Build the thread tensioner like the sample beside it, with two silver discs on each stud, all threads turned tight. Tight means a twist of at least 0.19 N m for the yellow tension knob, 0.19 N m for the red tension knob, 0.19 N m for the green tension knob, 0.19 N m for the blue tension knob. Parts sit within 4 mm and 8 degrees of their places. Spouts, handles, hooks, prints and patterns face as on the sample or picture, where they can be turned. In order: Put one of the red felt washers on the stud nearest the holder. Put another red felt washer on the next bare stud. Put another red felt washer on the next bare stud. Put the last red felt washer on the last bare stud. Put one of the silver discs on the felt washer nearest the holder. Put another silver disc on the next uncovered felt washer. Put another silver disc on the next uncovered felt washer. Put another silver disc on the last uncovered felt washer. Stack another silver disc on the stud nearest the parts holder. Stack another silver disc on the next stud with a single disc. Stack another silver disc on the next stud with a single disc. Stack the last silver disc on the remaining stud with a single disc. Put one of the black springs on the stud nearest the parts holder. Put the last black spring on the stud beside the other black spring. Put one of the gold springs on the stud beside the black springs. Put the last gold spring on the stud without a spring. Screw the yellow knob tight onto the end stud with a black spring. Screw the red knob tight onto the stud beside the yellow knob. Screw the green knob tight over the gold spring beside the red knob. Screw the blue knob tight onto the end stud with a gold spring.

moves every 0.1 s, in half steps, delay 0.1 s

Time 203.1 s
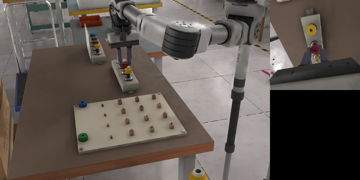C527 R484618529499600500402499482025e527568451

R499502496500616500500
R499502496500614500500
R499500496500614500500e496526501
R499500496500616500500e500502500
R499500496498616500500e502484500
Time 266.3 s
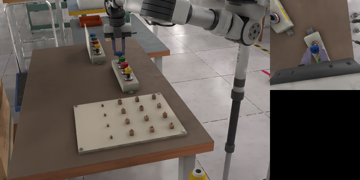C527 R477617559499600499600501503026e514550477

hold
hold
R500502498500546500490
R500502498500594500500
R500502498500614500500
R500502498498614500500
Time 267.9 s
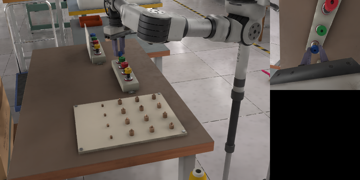C527 R477617559499600500421499439025e510564476

R499502496500616500500
R499502496500616500500
R499502496500614500500
R499502496500614500500
R499502496500614500500
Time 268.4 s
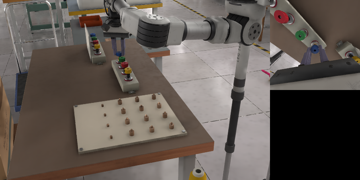C527 R477617559499600500407500538025e510568476

R499500496500614500500e498522498
R499500496500616500500
R499500496500616500500
R499500496500614500500
R499500496500614500500
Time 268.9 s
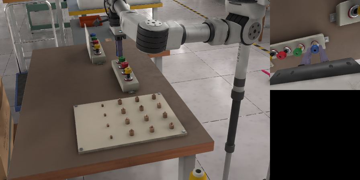C527 R477617559499600499487501599025e509573476

R499500496500614500500
R499500496500614500500
R500500498500614500500
R500500498500608500500
R500500498500570500500
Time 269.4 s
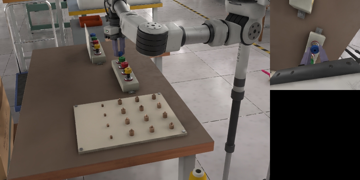C527 R477617559499600499578501562025e509575476

hold
hold
hold
R500500498500500500510
R500500498500500500508
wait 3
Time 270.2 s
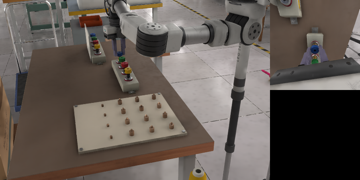C527 R477617559499600499590501544025e509575476

hold
R500500500500474500500
R500500500500430500500e500502500
R500500500500398500500e504474497
R500500500500386500500e506456497
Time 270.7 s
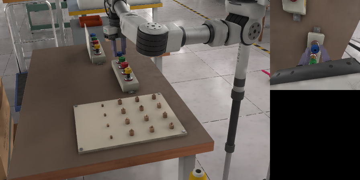C527 R477618558499600499577502563033e509575476

R500498500500386500500
R500500500500386500500
R500500500500386500500
R500500500500384500500
R500500500500384500500
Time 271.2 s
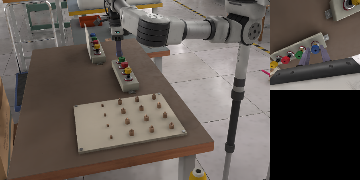C527 R477617558499600499485501599033e510567476

R500500500502386500500
R500500500500386500500
R500500500500386500500
R500500500500386500500
R500500500500386500500
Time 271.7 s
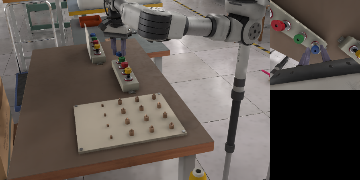C527 R477618558499600499407500536033e511562476

R500500500500386500500e502494500
R500500500500384500500e500500500
R500500500500384500500
R500500500500386500500
R500500500500386502500
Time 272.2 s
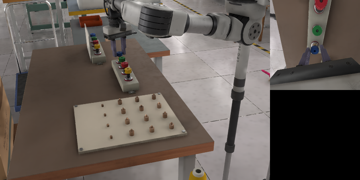C527 R477618558499600500422499438033e512559476

R500500500500386500500
R500500500500386500500
R500500500500384500500
R500500500498384500500e505480505
R500500500500386500500e503492504
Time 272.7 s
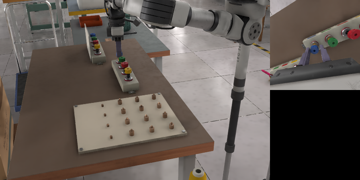C527 R477618558499600500515500401033e514552477

R500500500500386500500e498510498
R500500500500386500500e496512499
R500500500500386500500
R500500500500386500500
R500500500500410500500
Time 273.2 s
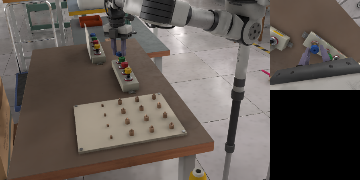C527 R477618558499600499593501463033e514551477

R500500500500454500500
hold
R500500500
R500500500500500500483
hold
hold
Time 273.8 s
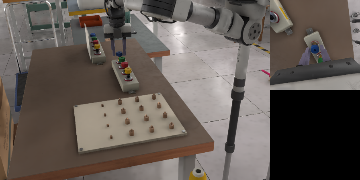C527 R477618558499600499600501503033e515548478

hold
hold
hold
R500500500500526500500
R500500500500570500500
R500500500500602500500
